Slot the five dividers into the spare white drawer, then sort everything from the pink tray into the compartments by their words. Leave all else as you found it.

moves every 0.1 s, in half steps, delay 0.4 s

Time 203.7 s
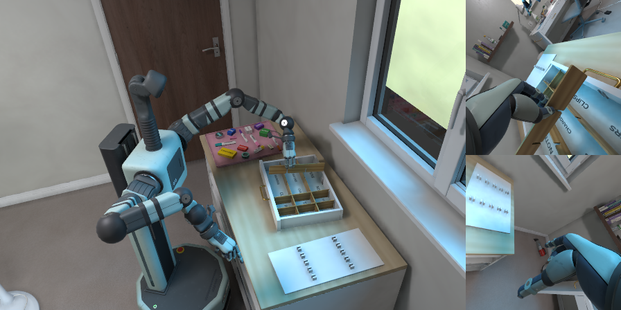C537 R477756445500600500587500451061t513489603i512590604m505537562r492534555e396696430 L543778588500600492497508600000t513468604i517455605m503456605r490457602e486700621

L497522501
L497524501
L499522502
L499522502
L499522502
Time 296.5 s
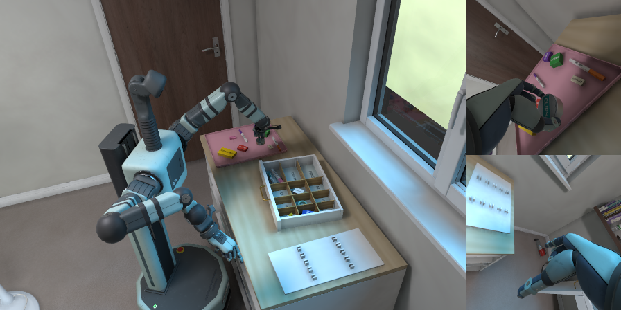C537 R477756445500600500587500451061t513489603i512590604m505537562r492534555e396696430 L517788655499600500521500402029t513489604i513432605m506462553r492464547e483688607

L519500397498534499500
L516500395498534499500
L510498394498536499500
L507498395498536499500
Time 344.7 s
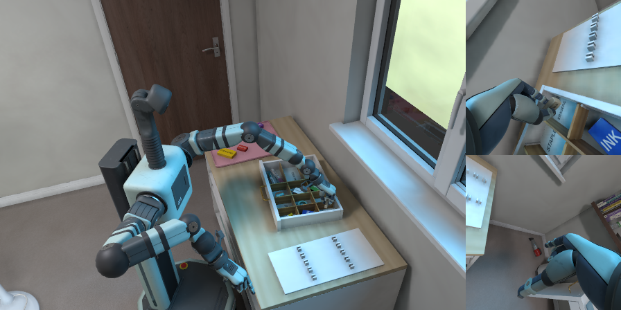C537 R486756416500600500587500451061t513489603i512590604m505537562r492534555e405696401 L582797544500600500406500533002t513471604i514452605m505462552r491464547e501709564

hold
L496500502502504501500
L493500503502510504500
L491500504504518509500
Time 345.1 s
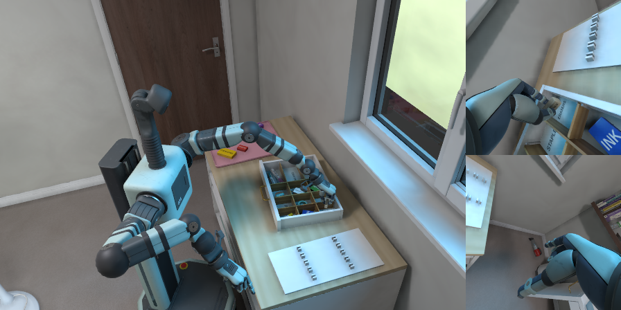C537 R486756416500600500587500451061t513489603i512590604m505537562r492534555e405696401 L582797544500600500406500533002t514471605i514452605m505462552r491464547e501709564

L489502503507522511500
L489502503507524511500
L489502503507524511500t500489496
L491508504504518509500
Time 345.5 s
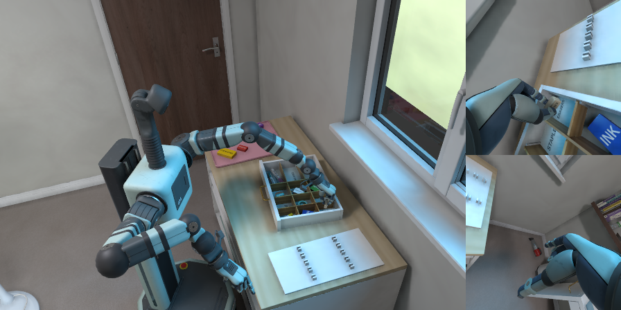C537 R485756416500600500587500451061t513489603i512590604m505537562r492534555e405696401 L581797544496600502409496540002t515471605i514452605m505462552r491464547e501710565

L495512501501512505500
L496520502
L497524501
L497528501
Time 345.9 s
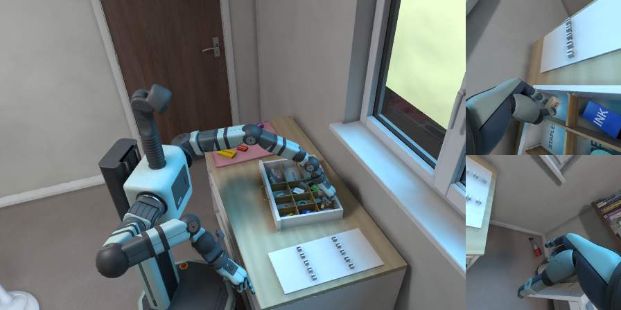C537 R486756416500600500587500451061t513489603i512590604m505537562r492534555e405696401 L579799545489599509417486554002t514471605i514452605m505462552r491464547e502715566

L497528501
L496526502
L496524502
L499522502
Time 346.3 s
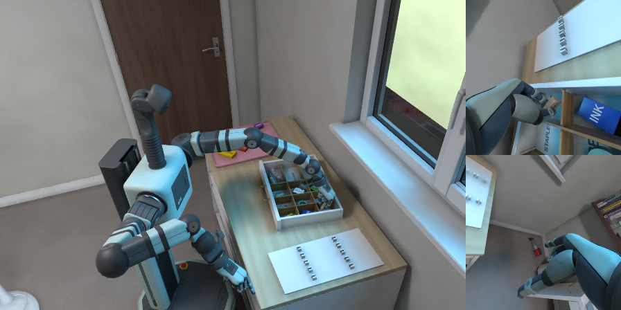C537 R486756416500600500587500451061t513489603i512590604m505537562r492534555e405696401 L579804545488599509419485556002t514471604i514452605m505462552r491464547e503720566

L499520502t500492498i501509497
L497512501t500497499i500503499
Lt500501500i500499500
hold
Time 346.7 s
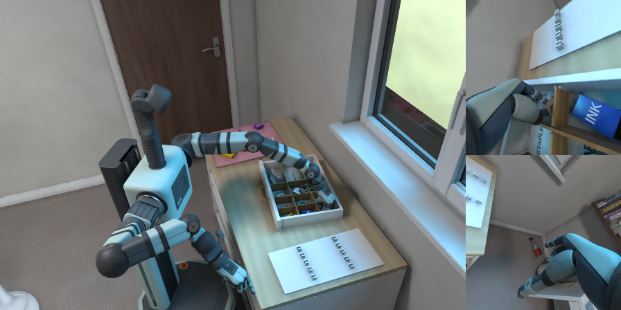C537 R486756416500600500587500451061t513489603i512590604m505537562r492534555e405696401 L579810545488599509419485556002t514471604i514452605m505462552r491464547e503725566

Li500499500
Lt500501500i500499500
Lt500502500i500497500
hold
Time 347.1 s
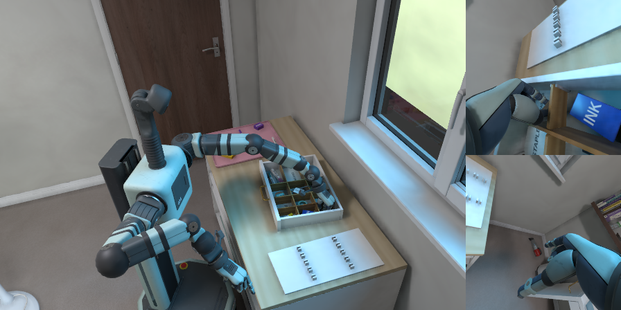C537 R485756416500600500587500451061t513489603i512590604m505537562r492534555e405696401 L579812545488599509419485556004t514473605i514450606m505462552r491464547e504727566

Li500498500
Lm500501502r500501502
Lt499499500i499499500m500500504r500502505
Lm500500505r500502507
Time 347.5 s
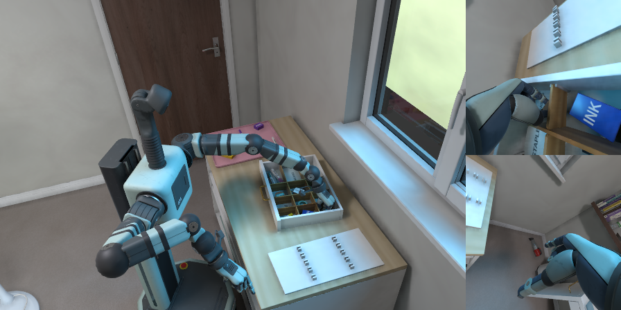C537 R486756416500600500587500451061t513489603i512590604m505537562r492534555e405696401 L579812545488599509419485556007t514475605i514448606m505462552r491464547e504727566

L497484501m500501504r501501505
L497468501m500500503r500500504
L497446501m500502504r500500502
L495428504t500501500r500500502
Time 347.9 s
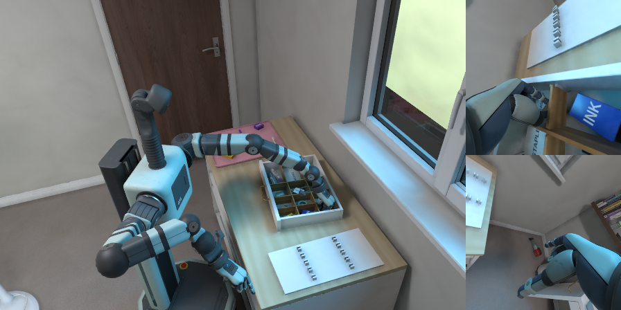C537 R486756416500600500587500451061t513489603i512590604m505537562r492534555e405696401 L579812545488599509419485556008t513475605i513447606m505462556r491466551e504727566

L491414515500496500500t500505500i500496500m500501503
L486414531500490500500t500508500i500493500
L473442561501482498500t500511500i500490500m500499501
L462476587499474497500t500511500i500489500m500499501
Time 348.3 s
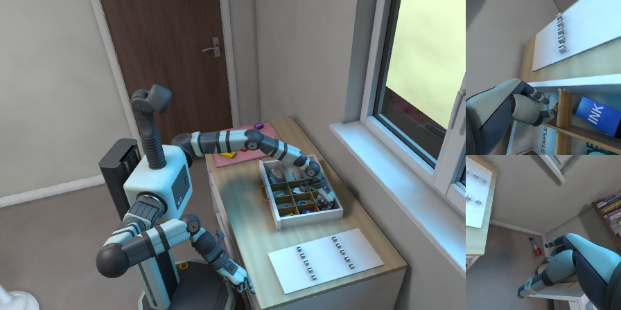C537 R486756416500600500587500451061t513489603i512590604m505537562r492534555e405696401 L579801545488599509419485556006t513474605i513446606m505464560r491466555e503717566

L459494599499468497500t500512500i500488500
L458500601499468497500
L457500600499470497500
L457498600499470497500
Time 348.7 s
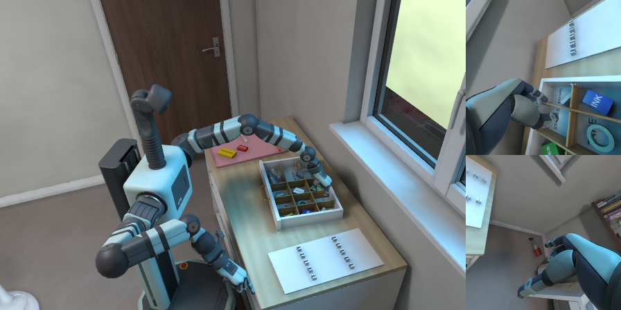C537 R485756416500600500587500451061t513489603i512590604m505537562r492534555e405696401 L574789557489599508412486545021t513484605i513437606m505464562r492466555e498699570

L457498600499468497500
L455498599499468497500
L454498596501470498500
L451498594501470498500
